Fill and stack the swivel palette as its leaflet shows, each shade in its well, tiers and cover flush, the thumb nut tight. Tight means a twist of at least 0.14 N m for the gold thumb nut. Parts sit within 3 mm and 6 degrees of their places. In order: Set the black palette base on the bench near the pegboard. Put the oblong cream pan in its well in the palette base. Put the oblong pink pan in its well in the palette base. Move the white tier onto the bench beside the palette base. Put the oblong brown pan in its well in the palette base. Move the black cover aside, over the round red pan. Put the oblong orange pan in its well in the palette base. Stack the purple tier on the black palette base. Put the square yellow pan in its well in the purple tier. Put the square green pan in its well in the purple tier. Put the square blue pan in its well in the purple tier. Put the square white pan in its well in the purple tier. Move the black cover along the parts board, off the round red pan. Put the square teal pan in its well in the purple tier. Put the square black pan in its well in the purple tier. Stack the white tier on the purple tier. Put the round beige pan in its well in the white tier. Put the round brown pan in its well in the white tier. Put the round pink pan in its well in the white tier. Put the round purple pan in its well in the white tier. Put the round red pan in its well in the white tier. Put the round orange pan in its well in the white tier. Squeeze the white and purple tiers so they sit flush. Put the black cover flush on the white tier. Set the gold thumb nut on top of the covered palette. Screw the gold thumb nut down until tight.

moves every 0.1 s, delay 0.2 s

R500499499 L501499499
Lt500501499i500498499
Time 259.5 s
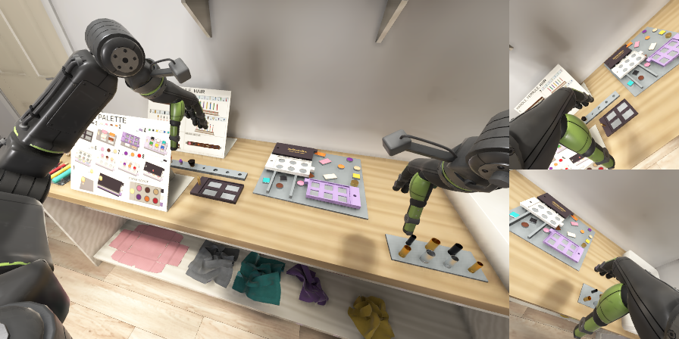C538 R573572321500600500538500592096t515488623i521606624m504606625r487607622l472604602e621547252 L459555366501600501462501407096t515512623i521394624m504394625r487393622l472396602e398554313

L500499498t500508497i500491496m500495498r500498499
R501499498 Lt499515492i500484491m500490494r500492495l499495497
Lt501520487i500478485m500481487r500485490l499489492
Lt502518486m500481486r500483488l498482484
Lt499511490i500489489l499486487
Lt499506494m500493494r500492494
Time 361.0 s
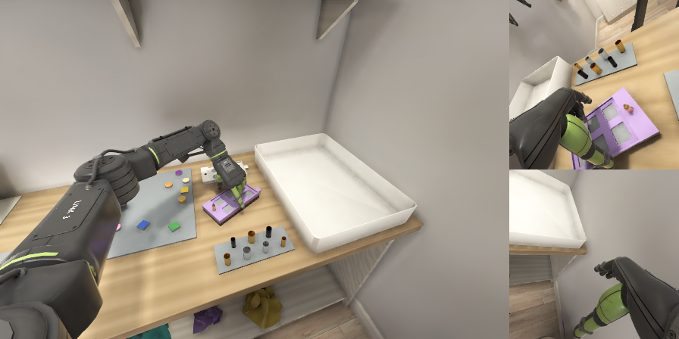C538 R603572283500600500538500592096t515488623i521606624m504606625r487607622l472604602e630550197 L479619376501600507428496569072t515512623i515394624m506456576r490460568l479461564e426563330

L498492500t500484500i500517499
L495485501500499500500t500484498i500516498
L483485506500495500500t500488494i500512492
L471489510500490500500t500489489i501512484
L466494512499484499500t501489486i501511486
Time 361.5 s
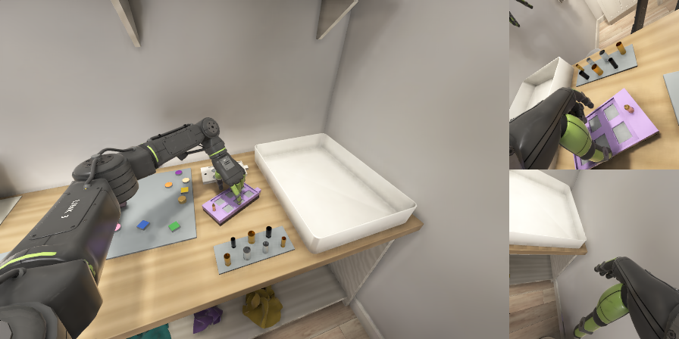C538 R603572283500600500538500592096t515488623i521606624m504606625r487607622l472604602e630550197 L478616376501600507428496569050t515498624i515410624m506456574r490460566l479461560e426562330

L466498512499479499500t501488488i501510491
L468499512498477499500t499497497i499501499e479496490
L469499512498477500500t500490496i501510497m501500498r500500498l500500498
L469498512499477500500t500497498i500503499m501500500r500499500l500500499
L469499511499477500500t501489495i501509496m500500498r500499498l500500498
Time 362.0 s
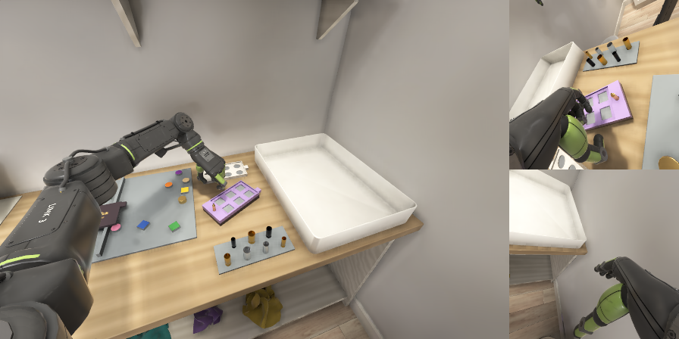C538 R604572283500600500538500592096t515488623i521606624m504606625r487607622l472604602e630550197 L462613383500600505410498544026t516482608i516425608m506456574r490460566l479461560e416561326

L469499511499477499500t500501500i499497501m500500501r500500501l501500501
L469500511499477499500
L469503511499477500500i499495502
L470507511499478500500
L476517509499482500500
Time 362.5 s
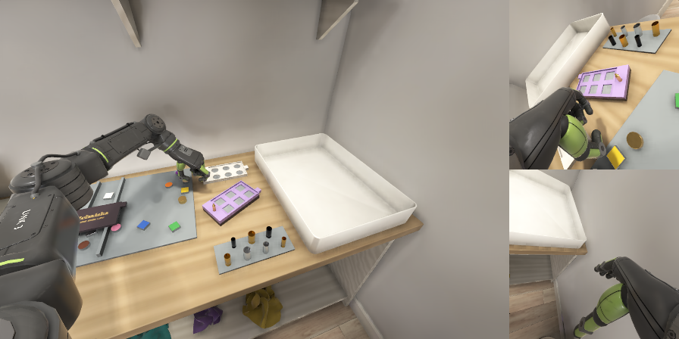C538 R604572283500600500538500592096t515488623i521606624m504606625r487607622l472604602e630550197 L446614389500600502400500503019t516477606i517429607m506456574r490460565l479461559e407561320

L483527506500487500500
L491526502500493500500
L497519500
L501510499501500500500
L501503499
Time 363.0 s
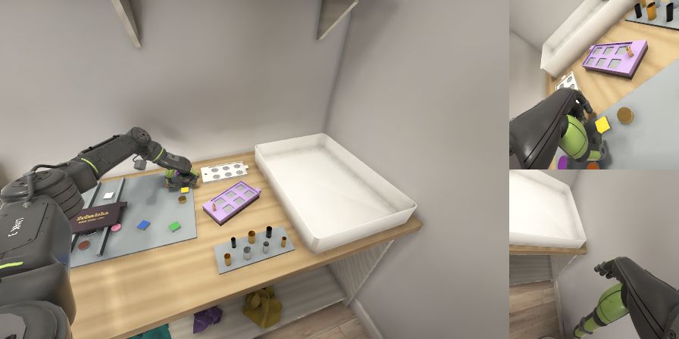C538 R604572283500600500538500592096t515488623i521606624m504606625r487607622l472604602e630550197 L434624393500600499404500474022t516479607i516427608m506456574r490460566l479461560e404564318

hold
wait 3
L501498499
hold
hold
hold
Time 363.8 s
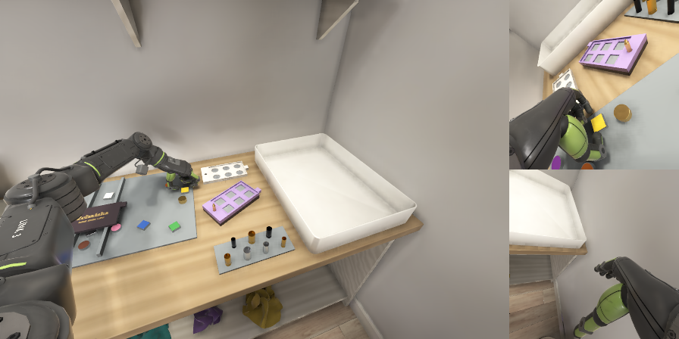C538 R604572283500600500538500592096t515488623i521606624m504606625r487607622l472604602e630550197 L435627393500600500404500474022t516479607i516427608m506456574r490460566l479461560e405566318

L500501497
L500504495
L500506496
L499507498
L500505499e502500503
L500503499e501498502
